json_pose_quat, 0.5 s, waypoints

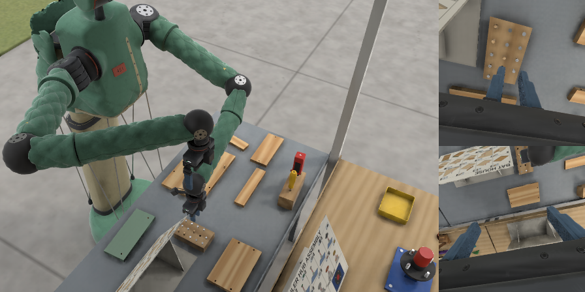R 774 -408 579, 0 0 -100, 0 100 0, 110. L 674 -289 135, -1 0 -100, 0 100 0, 23. Base. Camera 1258 -1174 1612, -34 62 -71, 87 49 2
{"right": {"position": [0.774, -0.408, 0.579], "rotation": [0.001, 0.000, -1.000, -0.001], "gripper": 0.110}, "left": {"position": [0.674, -0.289, 0.135], "rotation": [0.004, 0.002, -1.000, -0.001], "gripper": 0.023}, "base": [0.000, 0.000, 0.000]}

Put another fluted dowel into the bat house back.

{"right": {"position": [0.775, -0.406, 0.579], "rotation": [0.001, 0.000, -1.000, 0.000]}, "left": {"position": [0.677, -0.305, 0.109], "rotation": [-0.001, -0.001, -1.000, -0.001]}}
